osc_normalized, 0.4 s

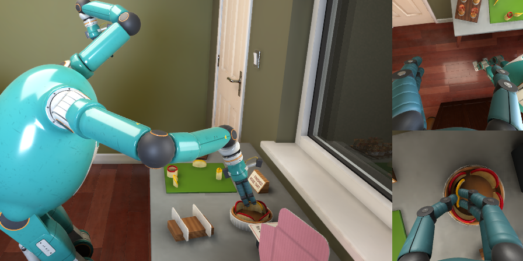R 588 -401 58, 38 -16 -91, -38 -92 0, 0, tips 0 -9 146, 12 9 147, -12 9 147. L 243 429 416, 35 -14 -93, -38 -92 0, 126, tips 0 75 145, 12 -74 147, -12 -74 147. Base. Camera 15 -1357 634, 35 89 -30, 94 -35 5

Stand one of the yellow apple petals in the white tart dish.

[-0.007, -0.005, 0.024, 0.000, 0.000, 0.000, 0.86, 0.000, -0.036, 0.002, 0.000, 0.039, 0.004, 0.000, 0.038, 0.003, 0.000, 0.000, 0.000, 0.000, 0.000, 0.000, -1.00, 0.000, 0.000, 0.000, 0.000, 0.000, 0.000, 0.000, 0.000, 0.000, 0.000, 0.000, 0.000]
